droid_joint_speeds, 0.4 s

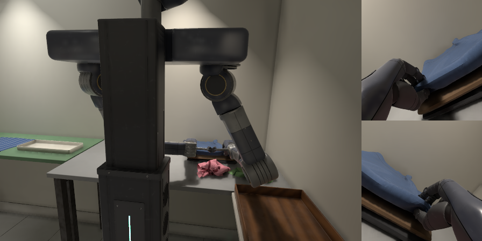R joints 102 28 -110 86 14 -2 13, 543 -292 836, 62 4 -79, 79 5 62, 3, tips 20 43 122, 26 61 126, 5 60 125, -13 54 122, -27 55 109. L joints -32 23 -33 61 -66 -63 93, 533 -101 835, 62 4 -79, -79 -5 -62, 2, tips 19 -42 122, 24 -60 126, 4 -58 125, -13 -54 122, -27 -54 109. Torso joints 621. Base. Camera -594 -186 1259, 97 14 -21, 15 -99 2

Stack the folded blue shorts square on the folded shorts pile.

[0.05, 0.00, -0.05, 0.01, -0.01, 0.01, -0.01, 1.00, 0.000, 0.000, 0.000, 0.000, 0.000, 0.000, 0.000, 0.000, 0.000, 0.000, 0.000, 0.000, 0.000, 0.000, 0.000, 0.00, -0.02, 0.00, 0.02, -0.01, -0.01, 0.00, 1.00, 0.001, -0.002, 0.000, 0.000, 0.000, 0.000, 0.000, 0.000, 0.000, 0.000, 0.000, 0.000, 0.000, 0.000, 0.000, 0.000, 0.000, 0.000, 0.000]
